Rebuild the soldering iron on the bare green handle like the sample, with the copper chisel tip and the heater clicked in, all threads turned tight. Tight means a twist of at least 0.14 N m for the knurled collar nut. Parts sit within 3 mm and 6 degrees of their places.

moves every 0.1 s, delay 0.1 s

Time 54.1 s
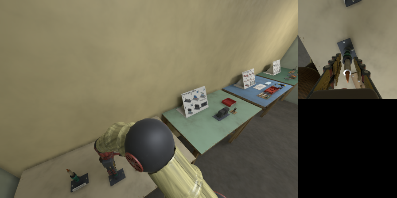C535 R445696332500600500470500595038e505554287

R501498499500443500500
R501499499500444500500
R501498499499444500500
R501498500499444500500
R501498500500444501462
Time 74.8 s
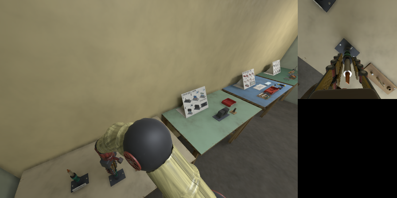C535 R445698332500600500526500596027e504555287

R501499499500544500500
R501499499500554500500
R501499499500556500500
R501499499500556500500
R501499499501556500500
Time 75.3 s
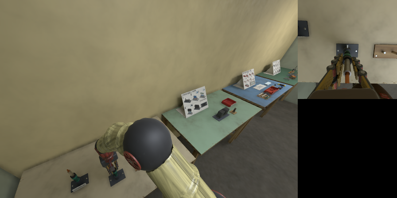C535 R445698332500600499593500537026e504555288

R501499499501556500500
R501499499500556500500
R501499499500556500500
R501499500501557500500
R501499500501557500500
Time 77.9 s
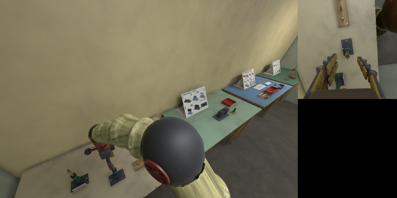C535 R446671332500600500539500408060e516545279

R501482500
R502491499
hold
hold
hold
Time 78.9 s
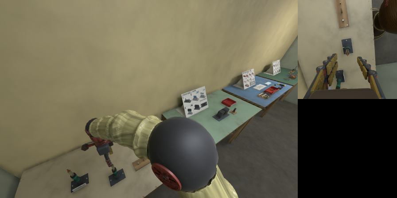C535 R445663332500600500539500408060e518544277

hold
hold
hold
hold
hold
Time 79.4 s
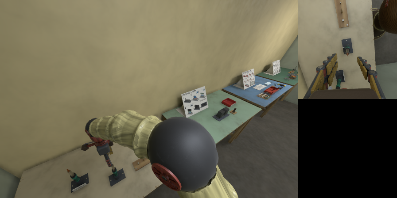C535 R445663332500600500539500408060e518544277

done
